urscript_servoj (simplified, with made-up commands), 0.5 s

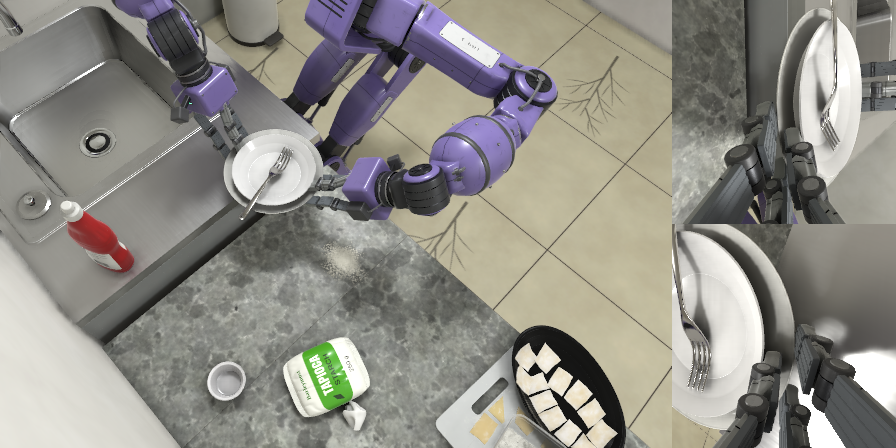R joints 154 33 -105 101 -49 44 63, 440 244 153, -12 38 -92, 29 -87 -40, 6. L joints -24 63 63 113 132 -79 22, 362 423 146, 39 -71 -59, 29 -52 81, 2. Torso joints 334. Camera 660 854 1044, -28 -35 -90, -81 58 3
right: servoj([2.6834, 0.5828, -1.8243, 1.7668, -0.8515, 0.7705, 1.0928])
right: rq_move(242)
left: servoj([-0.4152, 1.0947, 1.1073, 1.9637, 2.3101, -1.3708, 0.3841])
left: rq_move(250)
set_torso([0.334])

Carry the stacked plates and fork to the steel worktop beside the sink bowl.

right: servoj([2.7090, 0.8008, -1.9017, 1.9626, -0.9060, 0.7355, 1.1370])
right: rq_move(255)
left: servoj([-0.3437, 1.1955, 1.0039, 2.1125, 2.2873, -1.2284, 0.4826])
left: rq_move(255)
